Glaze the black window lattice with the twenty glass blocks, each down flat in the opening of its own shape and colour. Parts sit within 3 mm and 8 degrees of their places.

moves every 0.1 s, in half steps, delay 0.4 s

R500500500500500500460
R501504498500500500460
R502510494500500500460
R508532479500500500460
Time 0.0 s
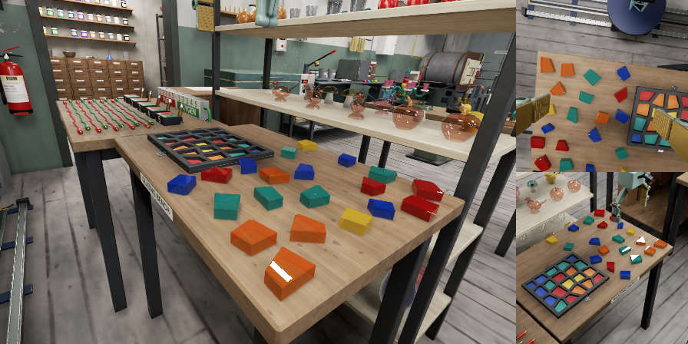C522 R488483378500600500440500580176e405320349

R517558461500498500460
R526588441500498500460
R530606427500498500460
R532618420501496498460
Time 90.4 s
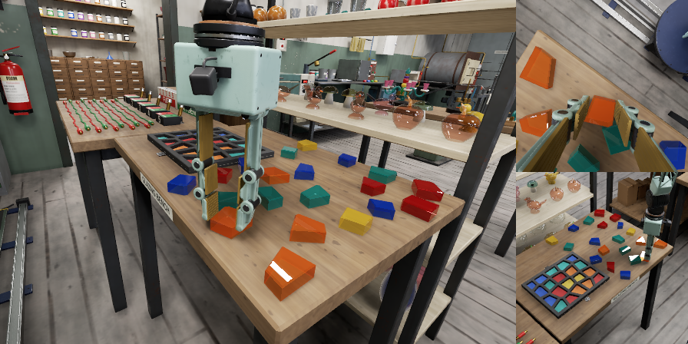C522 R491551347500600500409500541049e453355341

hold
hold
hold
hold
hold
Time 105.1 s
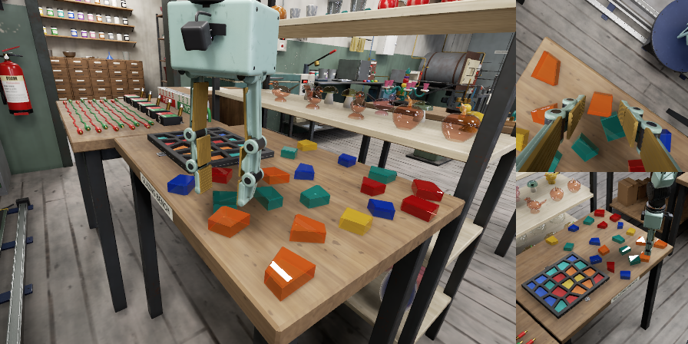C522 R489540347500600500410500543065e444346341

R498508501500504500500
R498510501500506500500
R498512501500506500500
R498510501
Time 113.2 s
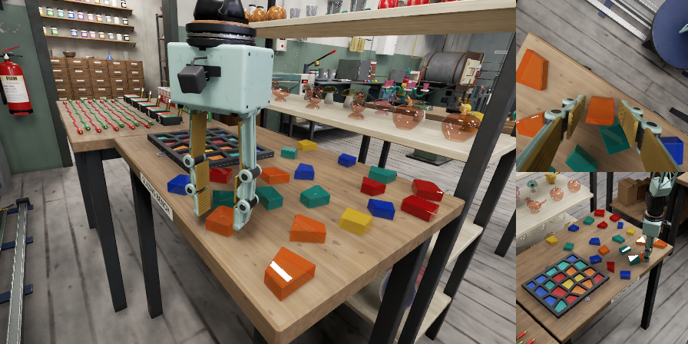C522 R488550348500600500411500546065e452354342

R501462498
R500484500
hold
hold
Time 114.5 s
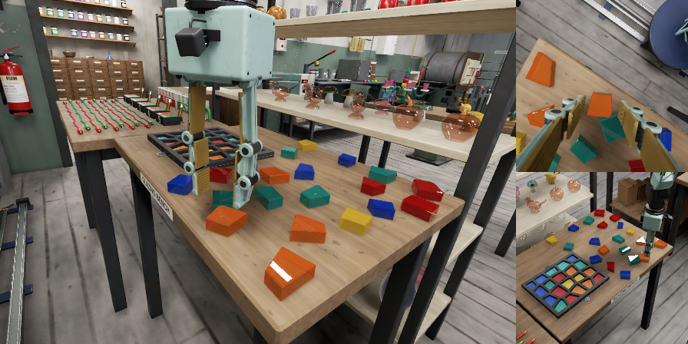C522 R488542348500600500411500545065e445347342

hold
R500516500
R501532498
R501538498
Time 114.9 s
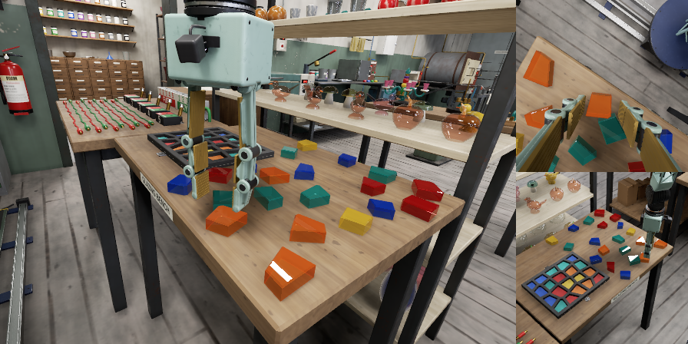C522 R488543348500600500411500545065e446348342

R498528499500500500495
R500518500
R502512501
R500504500
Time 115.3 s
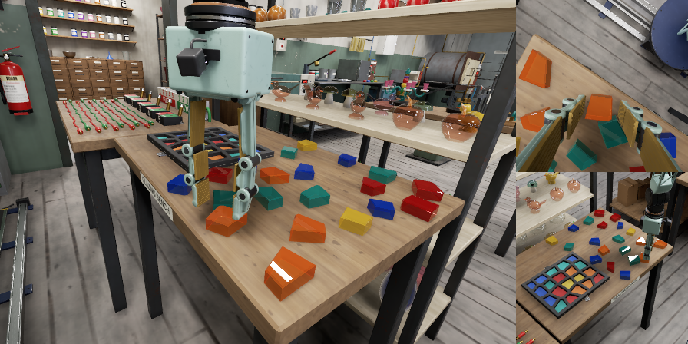C522 R488548348500600500411500545065e450352342

hold
hold
R500500500500500500485
hold
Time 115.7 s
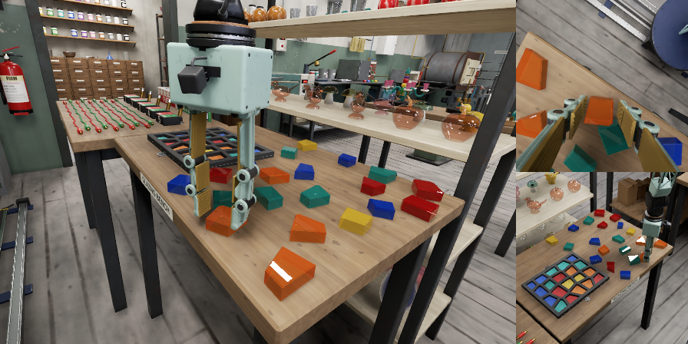C522 R488551348500600500411500545060e452354343

R498502499
hold
hold
hold
R500500500500500500500
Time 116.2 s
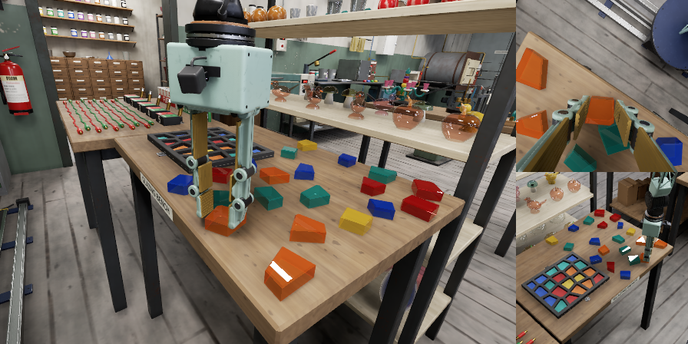C522 R488550348500600500411500545047e452354343

hold
hold
hold
R500502500500500500519
hold
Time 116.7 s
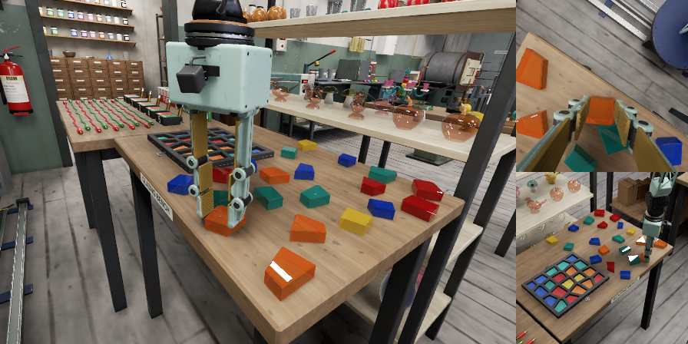C522 R488550348501600501411500545046e451354342

hold
hold
hold
R500486500
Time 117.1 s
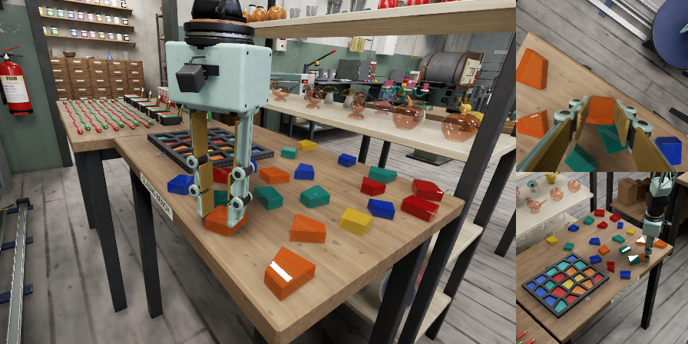C522 R488551348501600501411500545058e451354342

R500470500
R498454499
R498448499
R500460500499500502500
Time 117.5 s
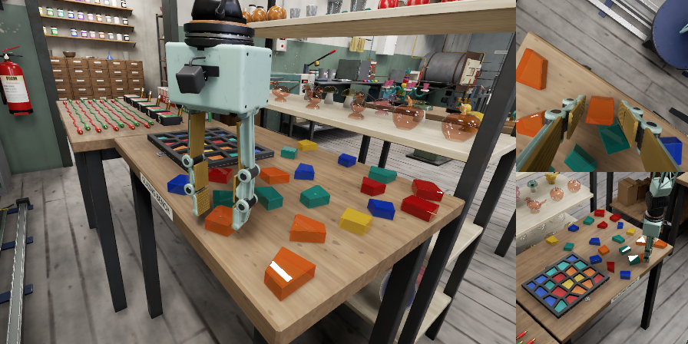C522 R488550348501600500411500545065e451353342

hold
hold
hold
hold
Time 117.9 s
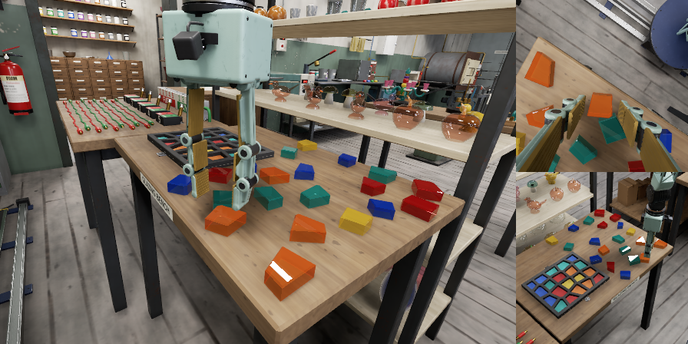C522 R487539348501600500411500545065e444346341

R499504502500498500500
R498508501
R498512501500498500500
R500510500500498500500
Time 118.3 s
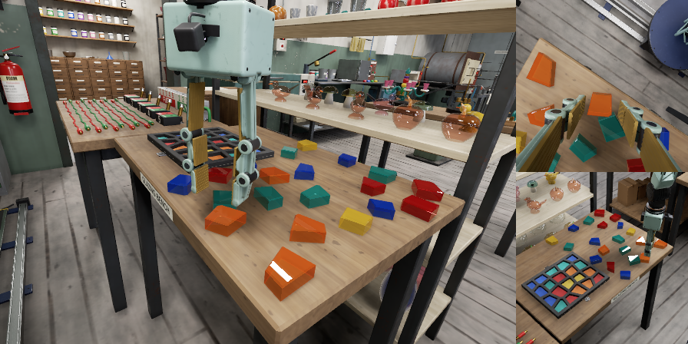C522 R488540348500600500411500545065e444346341

R500508500
hold
hold
hold
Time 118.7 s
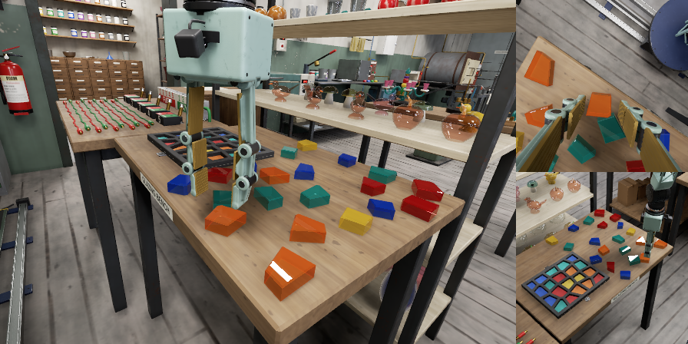C522 R487542348500600500410500544065e445347342

R500518500
R500534500
R500538500
R500528500500500500495
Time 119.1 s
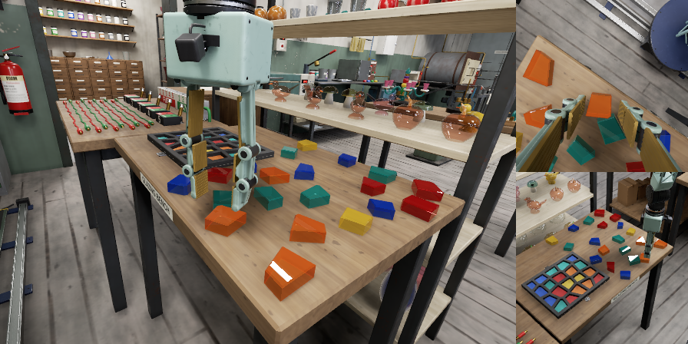C522 R487542348500600500410500544065e446348342

R500520500
R500514500
hold
R500500500
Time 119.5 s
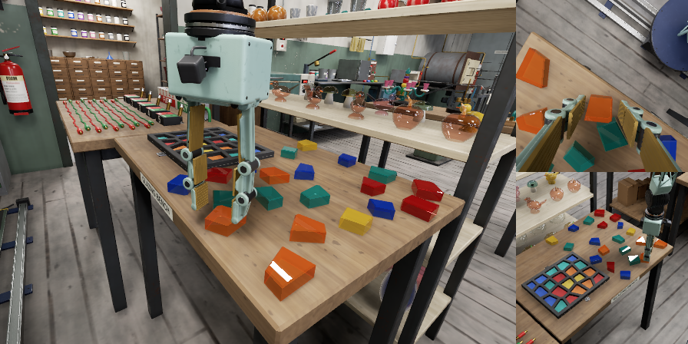C522 R487549348500600500410500544065e451353343

hold
R500500500500500500485
hold
hold
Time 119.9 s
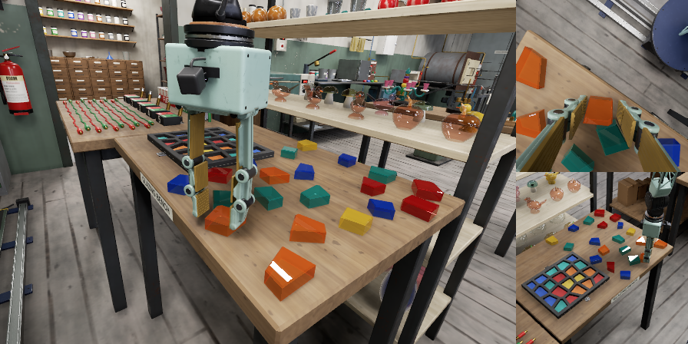C522 R487551348500600500410500544060e452354343

hold
hold
hold
R500500500
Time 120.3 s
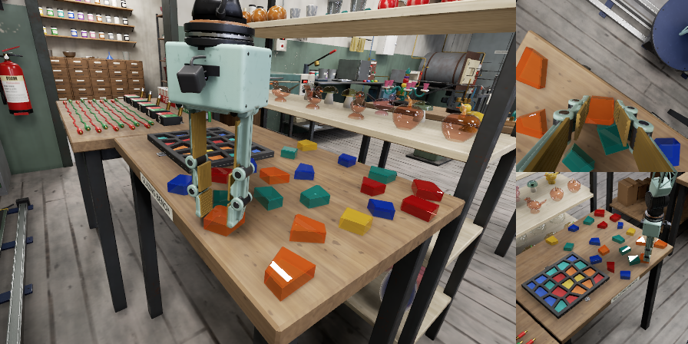C522 R487550348500600500410500544046e452354343

hold
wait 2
R500500500
hold
hold
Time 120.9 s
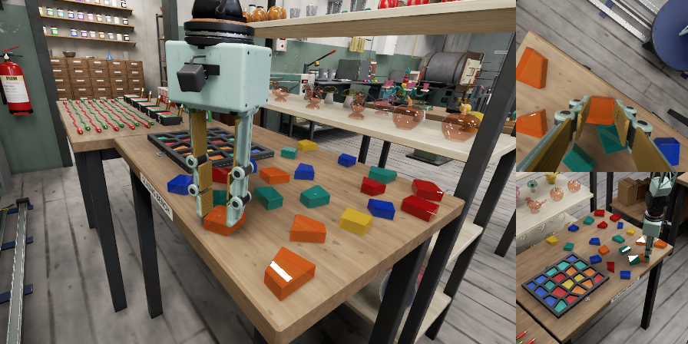C522 R487550348500600500410500544045e451353343

hold
hold
R500500500500500500520
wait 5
R500492500
R500476500
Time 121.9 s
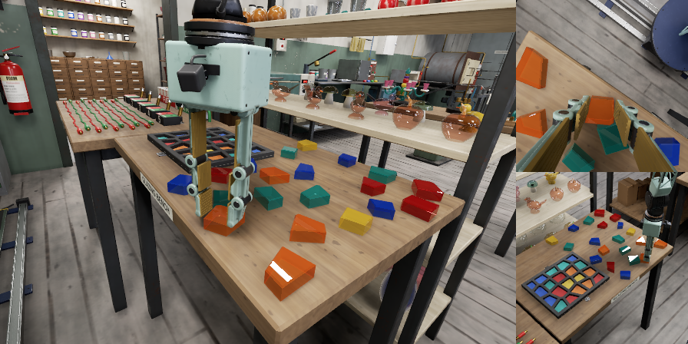C522 R487550348500600500410500544064e451353343

R498458499
R498448499
R500458500
R500480500
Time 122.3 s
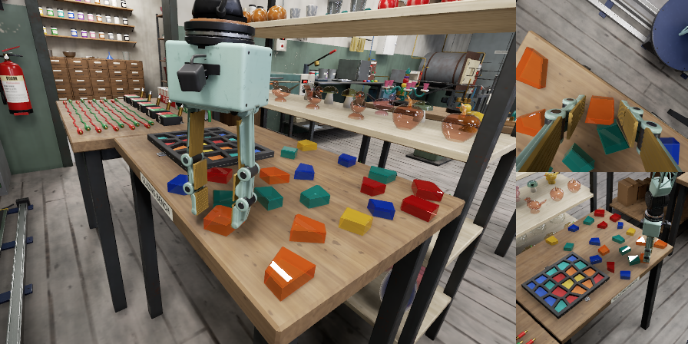C522 R487548348500600500410500544065e450352342

hold
hold
hold
R500502500
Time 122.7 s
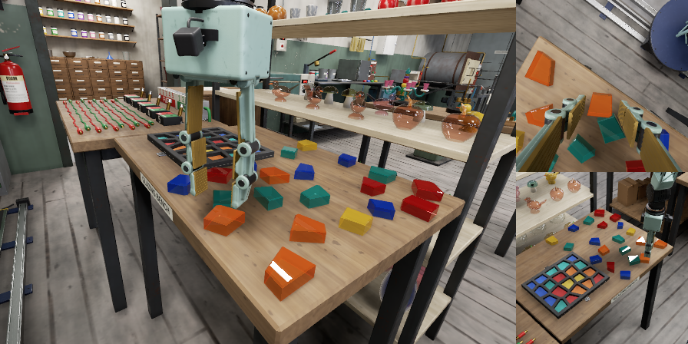C522 R487540348500600500410500544065e444346341

R500504500500498500500
R499508502
R498512501500498500500
R498512501
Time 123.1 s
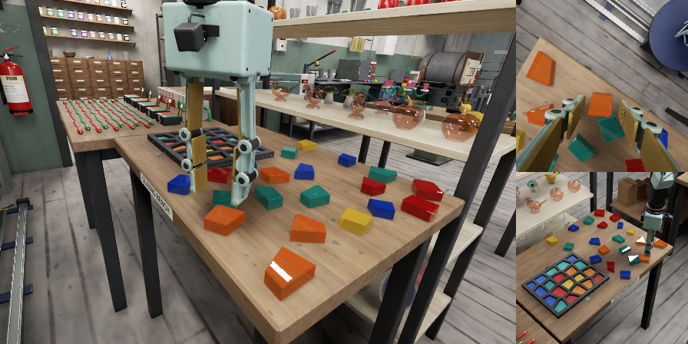C522 R487540348500600500410500544065e444346341

R498508499
R500504500
R500502500
hold
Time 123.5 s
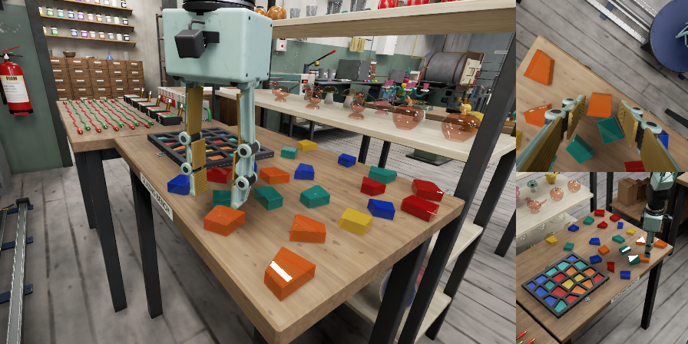C522 R487542349500600500409500542065e445347342

hold
R500516500
R500532500
R500538500
R500528500500500500495
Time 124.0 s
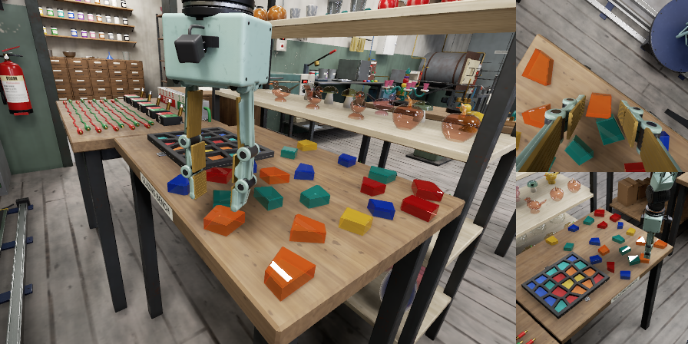C522 R487543349500600500409500542065e446348342

R500518500
R500512500
hold
R500502500
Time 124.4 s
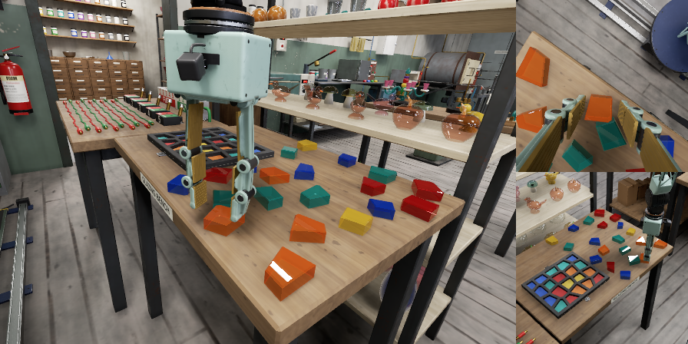C522 R487549349500600500409499542065e451353343

hold
R500500500501500498485
hold
R498500499500500500500
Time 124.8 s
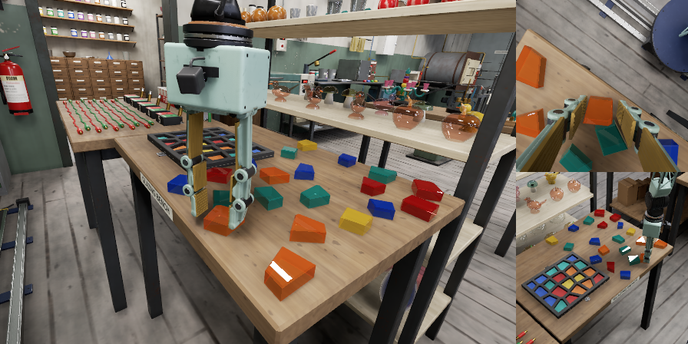C522 R487551349500600500409500542060e452354343

hold
hold
hold
R500500500500500500500
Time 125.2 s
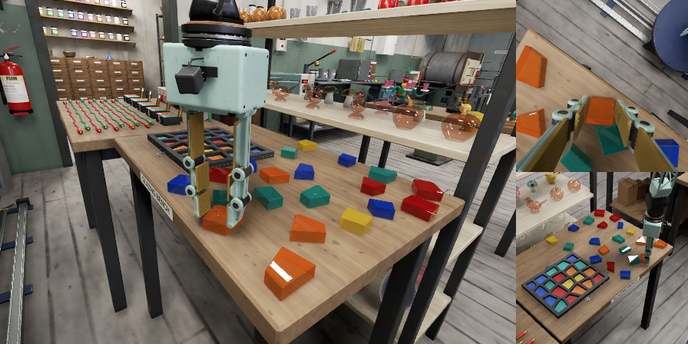C522 R487551348501600500409501543047e451353343

hold
hold
hold
R502502501500500500520
hold
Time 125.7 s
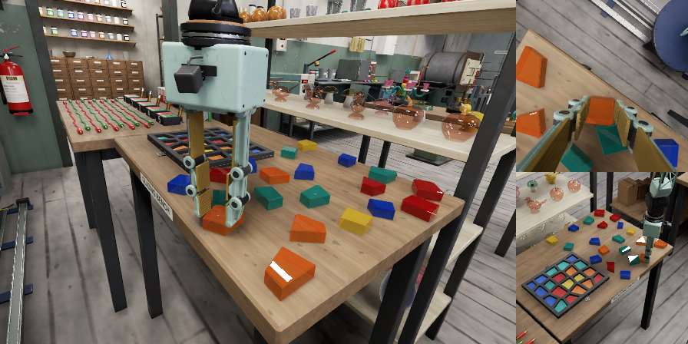C522 R487550348501600501410501543045e451353343

hold
hold
hold
R500488500
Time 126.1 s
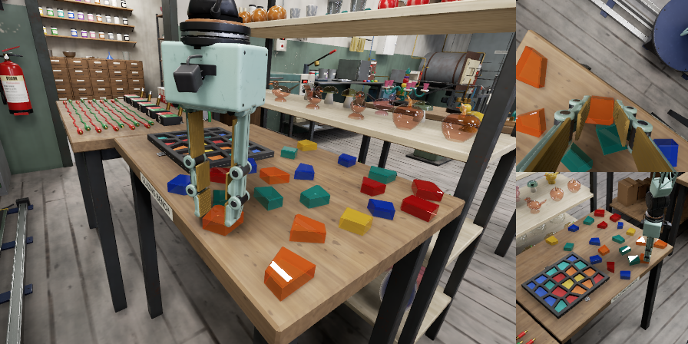C522 R487551348501600501410501543063e451353343

R500470500499500502500
R498454499
R498448499
R500460500
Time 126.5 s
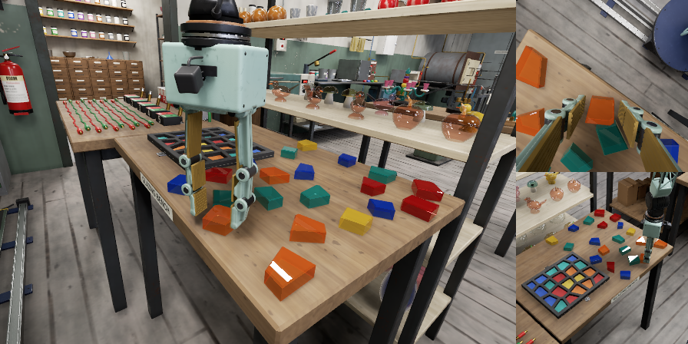C522 R487549348501600500410501543065e451353343

hold
hold
R498502499
hold
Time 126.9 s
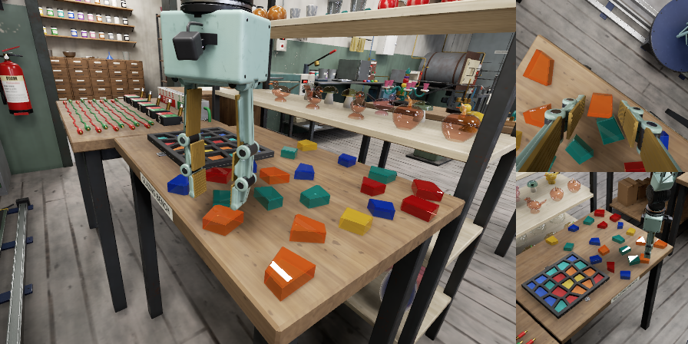C522 R487539348501600500409500543065e444346342

hold
R500502500
R499504502500498500500
R498508501
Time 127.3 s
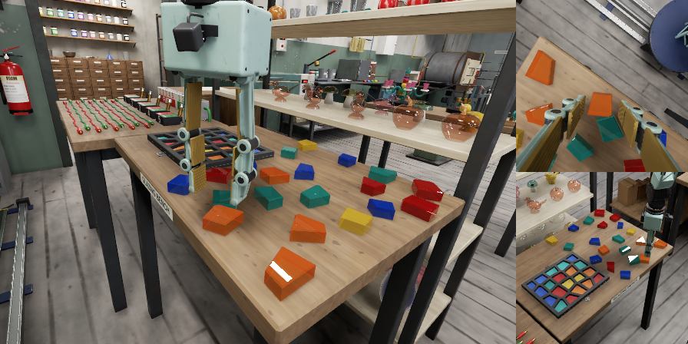C522 R487540348500600500410500543065e444346342

R498512501500498500500
R498512501
R500510500
R500504500
hold
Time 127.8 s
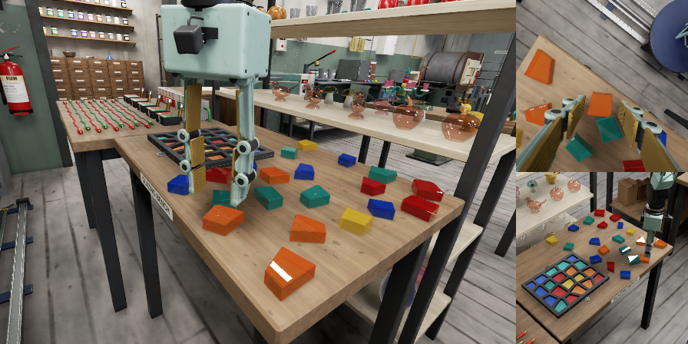C522 R486541349500600500409500542065e445347342

hold
hold
R500516500
R500532500
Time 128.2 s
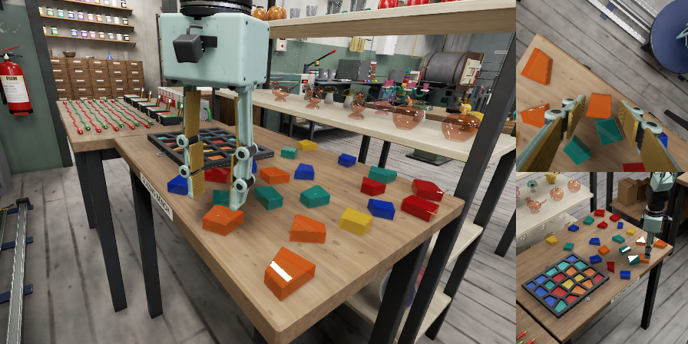C522 R486543349500600500409500541065e446348342

R500538500
R500530500500500500495
R500518500
R500512500
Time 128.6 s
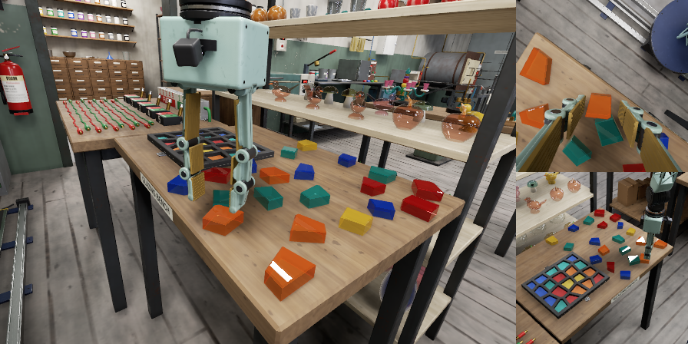C522 R486546349500600500409500541065e448350343

hold
hold
hold
R500500500500500500485
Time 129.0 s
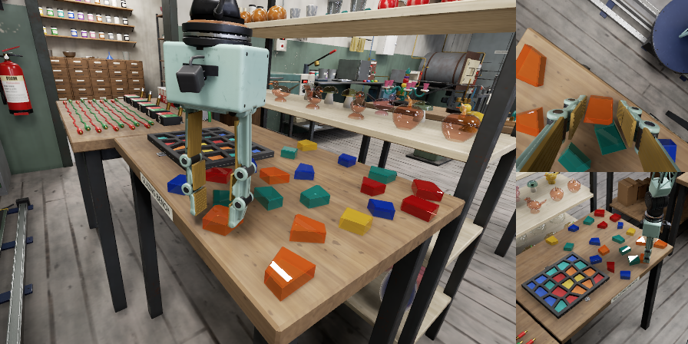C522 R486551349500600500409500541060e452354343

hold
hold
hold
hold
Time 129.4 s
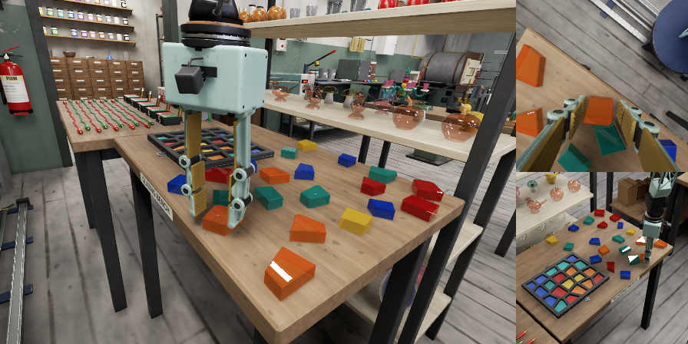C522 R486551349500600500409500541052e451354343

R500504500
hold
hold
R500500500
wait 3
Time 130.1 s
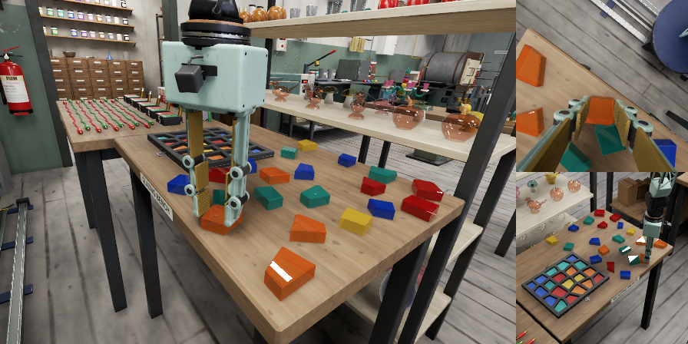C522 R486550349500600500409500541047e451353343

R500500500
hold
hold
hold
hold
R500500500500500500520
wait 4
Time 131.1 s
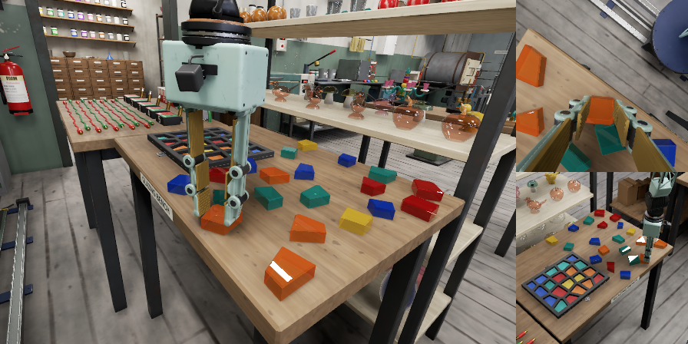C522 R486550349500600500409500541045e451353343

hold
R500492500
R500476500
R500458500
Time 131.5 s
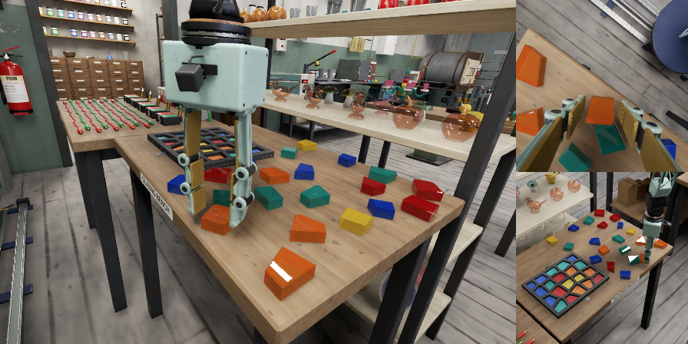C522 R486550349500600500409500541065e451353343

R500448500
R500458500500500500500
R500480500
hold
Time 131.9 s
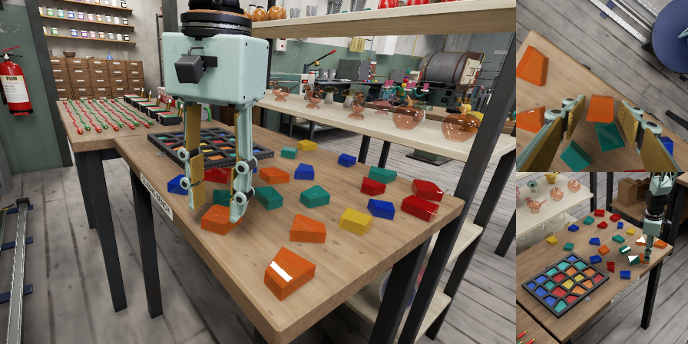C522 R486545349500600500409500541065e448350342

hold
hold
R498502499
R498504499500498500500
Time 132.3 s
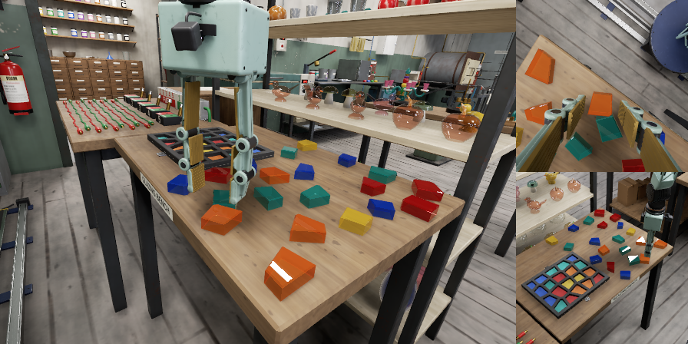C522 R486540349500600500409500541065e443345342

R498508501
R498512501500496500500
R498512501
R500508500
R500504500
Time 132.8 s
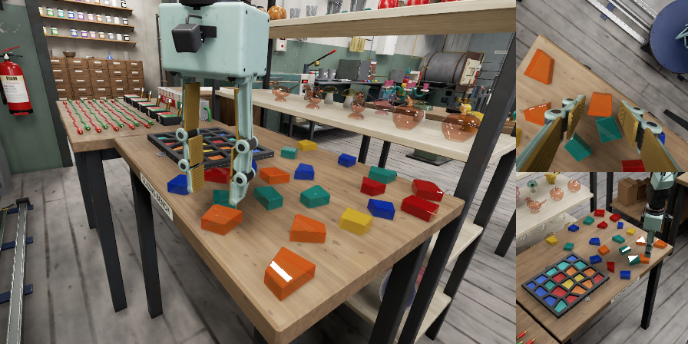C522 R486540349500600500409500541065e444346342

hold
hold
hold
R500516500
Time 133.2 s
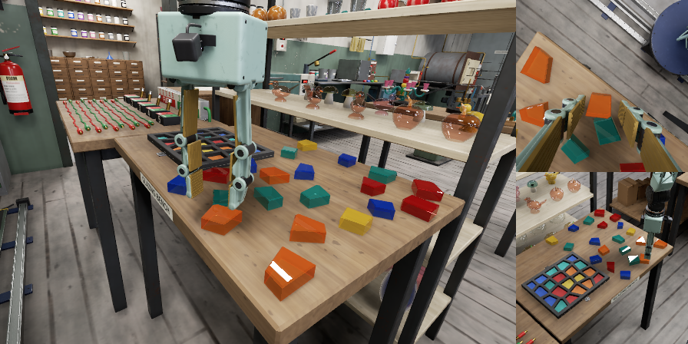C522 R486543349500600500408500539065e445347342

R500532500
R500538500500502500500
R500530500500502500495
R500518500
R500512500
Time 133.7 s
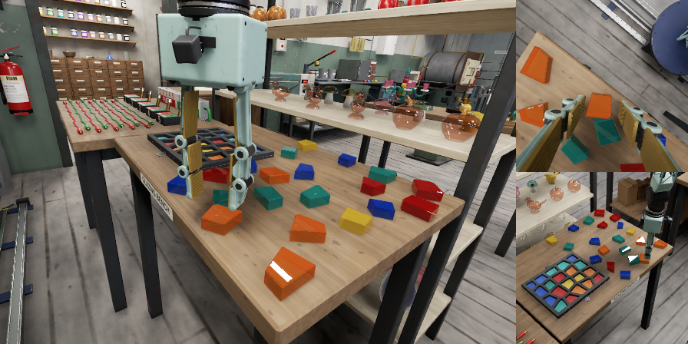C522 R485546349500600500408500539065e448350343

R500504500
hold
hold
R500500500500500500484
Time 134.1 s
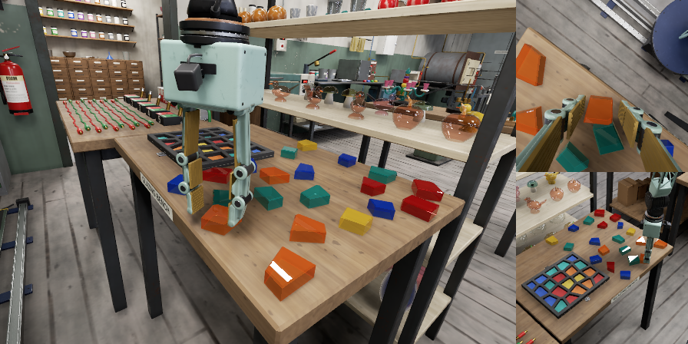C522 R486551349500600500408499540065e451354343

R500500500
hold
hold
hold
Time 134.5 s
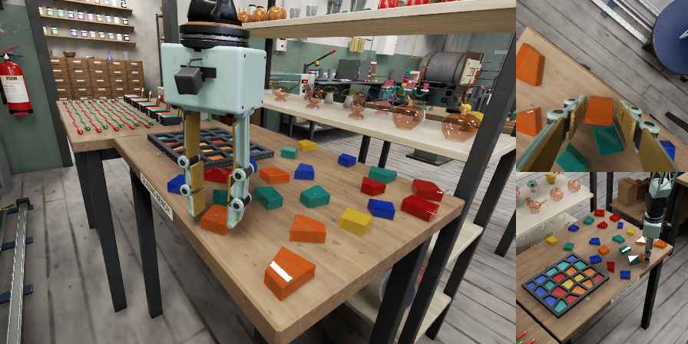C522 R486551349500600500408500540057e451354343

hold
R500504500500500500517
hold
hold
